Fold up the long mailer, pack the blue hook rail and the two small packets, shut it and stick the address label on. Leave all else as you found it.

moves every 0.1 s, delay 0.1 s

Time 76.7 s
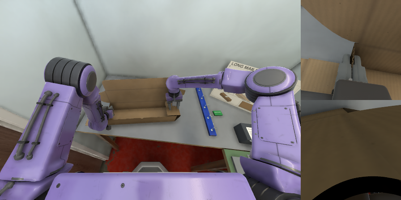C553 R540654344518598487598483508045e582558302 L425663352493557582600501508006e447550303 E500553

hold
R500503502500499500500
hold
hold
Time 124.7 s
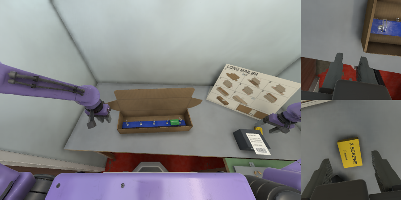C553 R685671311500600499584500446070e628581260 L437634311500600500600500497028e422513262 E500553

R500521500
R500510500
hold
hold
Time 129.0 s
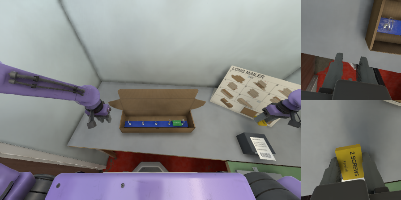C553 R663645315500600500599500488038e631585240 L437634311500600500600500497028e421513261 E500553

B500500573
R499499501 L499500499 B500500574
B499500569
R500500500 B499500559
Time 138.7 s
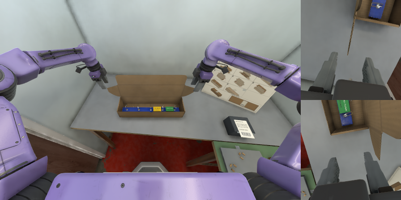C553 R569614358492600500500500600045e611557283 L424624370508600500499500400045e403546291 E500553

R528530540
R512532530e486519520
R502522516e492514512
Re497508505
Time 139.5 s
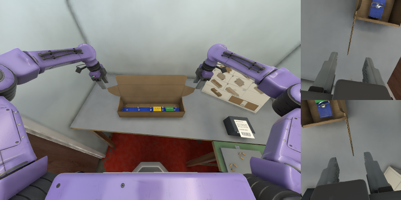C553 R575624369491600500500500600045e606563290 L424624370508600500499500400045e403546291 E500553

hold
Le493507500
Le487513500
L500500500e481521500
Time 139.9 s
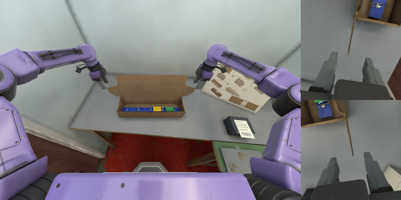C553 R575624369491600500500500600045e606563289 L424624370508600500499500400045e401547291 E500553

Le481524500
Le482526500
L500500500e484527500
Le487527501
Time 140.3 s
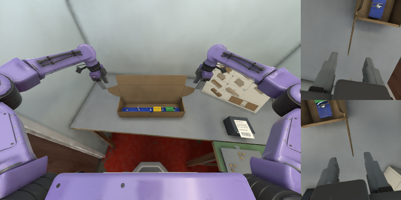C553 R576625369491600500500500600045e606563289 L424625370508600500499500400045e395556291 E500553

Le489527501
Le491524500
hold
hold
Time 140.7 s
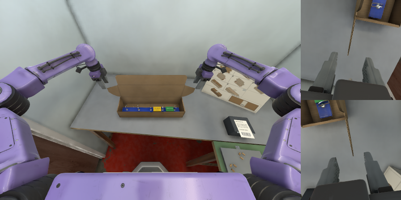C553 R576625369491600500500500600045e606563289 L424624370508600500500500400045e392564291 E500553

hold
hold
Re501505501
Re503512501
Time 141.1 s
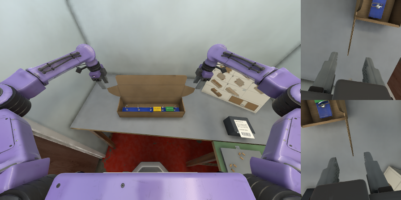C553 R575625369492600500500500600045e606563290 L424624370508600500499500400045e391564291 E500553

Re505519500
Re504522502
Re503522502
Re502522502
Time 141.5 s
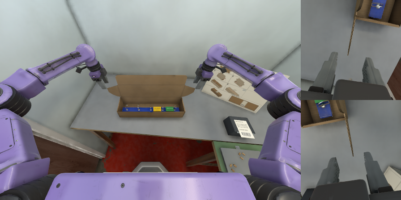C553 R575625369491600500500500600045e607570290 L424624370508600500499500400045e391564291 E500553

Re501520502
hold
hold
hold
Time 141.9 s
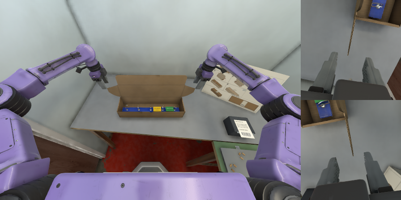C553 R576625369491600500500500600045e608575290 L424625370508600500499500400045e391564291 E500553

hold
R495513499 L506513501e502508504
R490525499 L512526502499500499500e505513507
R487533499 L516534502e506517508
R488529501 L514529502e505513506
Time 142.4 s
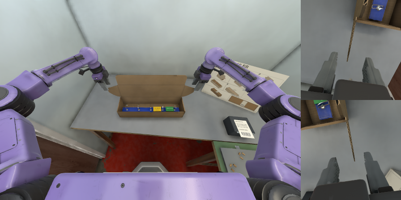C553 R572632369491600500500500600045e607578290 L428633371509600499499499400045e393568293 E500553

R492519500 L509518500e502508503
R496508499500500500460 L503508499501500500460e500501500
R499501499500500501460 L501501499501500500460e500499500
R500499499500500501460 L500500499500500500460
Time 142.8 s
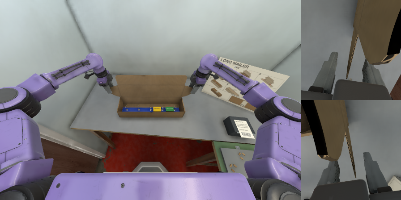C553 R571636369491600500500500600012e606580291 L430636371509600500499500400016e393569294 E500553

R500500500500500500488 L500500500500500500485
R500500500500501500500 L500501500
R500500499500504500500 L500501498500496500500
R500500495500510500500 L501501495500490500500
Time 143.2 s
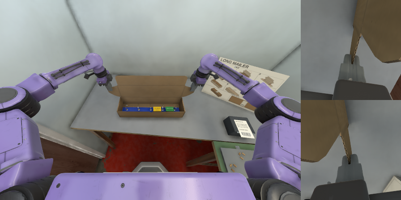C553 R571636369491600500502500600002e607579291 L430636370509600500500500400001e393569293 E500553

R498500489500524500500 L502501489500476500500
R496500482500538500500e516496486 L504501482500462500500
R492500479500548500500e516495484 L508501478499452500500e486488485
R489500478500551500500e514494486 L512501477499448500500e489488487
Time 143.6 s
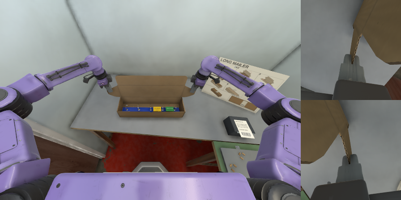C553 R569636363492600504546500589001e611578287 L431636365508600505544500410001e389566290 E500553

R485500481500552500500e509491490 L515501480499448500500e494488491
R482500483499552500500e504489495 L518501482499448500500
R480500486499552500500e500489499 L520501485499448500500
R478500489499551500500e496490503 L522501488499448500500
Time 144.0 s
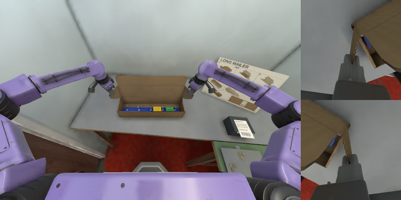C553 R563636357496600508589500545001e614575284 L437636359504600509589500454001e388561287 E500553

R477500493499550500500e492489507 L523501492499450499500
R478500496500546500500e489489510 L522501495499454499500
R482500498500538501500e490491509 L518501498500463499500
R487501498502528501500e495494504 L513502498502472499500
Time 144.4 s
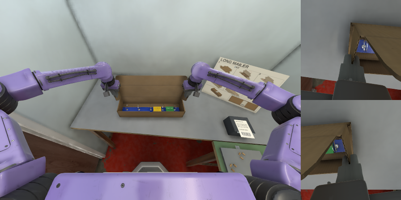C553 R557636355500600509600500498001e611571287 L443636357500600510600500501001e393555289 E500553

R493504496507516501500e504500496 L507505495507484499500
R497507492512507500500 L503507492512493499500
R500510490517501500500 L500510489517499500500
R501511488519500500500 L499512489519500500500
